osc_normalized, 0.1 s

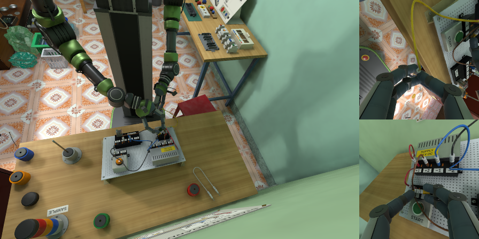R 375 152 97, 66 57 -49, 53 -81 -25, 16, tips 0 -17 146, 12 16 147, -12 16 147. L 229 144 35, 62 -22 -75, 64 -41 65, 0, tips 0 4 143, 12 -11 147, -12 -2 143. Base. Camera 733 119 801, -49 16 -86, 9 99 13

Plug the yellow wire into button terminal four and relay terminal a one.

[-0.042, -0.041, 0.032, 0.001, -0.001, 0.008, 0.74, 0.000, 0.000, 0.000, 0.000, 0.000, 0.000, 0.000, 0.000, 0.000, 0.008, 0.000, 0.008, 0.009, 0.002, -0.007, 0.99, 0.000, 0.000, 0.000, 0.000, 0.000, 0.000, 0.000, 0.000, 0.000, 0.000, 0.000, 0.000]
